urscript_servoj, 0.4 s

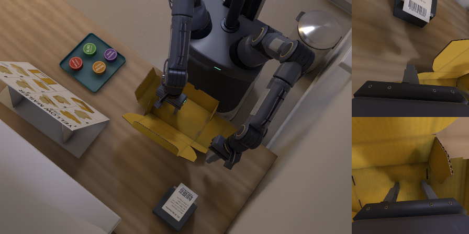R joints -45 43 -24 80 -7 62 31, 513 -1 16, 14 0 -99, -3 -100 0, 58. L joints 5 30 0 72 3 55 -7, 622 246 63, 39 -32 -86, -2 -94 34, 0. Torso joints 288. Base. Camera 1006 247 1513, -30 -13 -95, -53 85 5
servoj([-0.7888, 0.7438, -0.4123, 1.3945, -0.1185, 1.0789, 0.5329]) # right
rq_move(120) # right
servoj([0.0870, 0.5303, 0.0029, 1.2575, 0.0466, 0.9518, -0.1283]) # left
rq_move(255) # left
set_torso([0.288])
set_base([0.000, 0.000, 0.0000])

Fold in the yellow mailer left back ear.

servoj([-0.7821, 0.7583, -0.4114, 1.4100, -0.1170, 1.0524, 0.5329]) # right
servoj([0.0010, 0.5108, -0.0287, 1.3309, -0.0216, 0.9998, -0.0450]) # left
set_torso([0.287])
